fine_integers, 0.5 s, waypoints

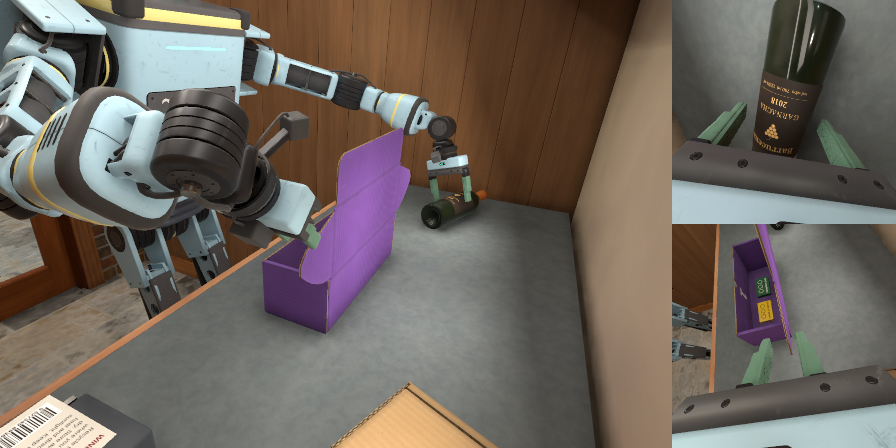R 558 -289 229, 0 72 -70, 100 -1 -2, 32. L 626 449 65, 30 -12 -95, -89 31 -32, 94. Base. Camera 805 -673 450, -41 82 -41, 89 46 3
55767,-28904,22891,-17591,-17343,-7285,3197,62552,44913,6515,-16944,23917,-4048,9431,0,0,0

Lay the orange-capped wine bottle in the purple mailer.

55696,-28918,22903,-17609,-17340,-7304,3197,63332,44491,3593,-16946,23956,-4057,5431,-10,-6,-2
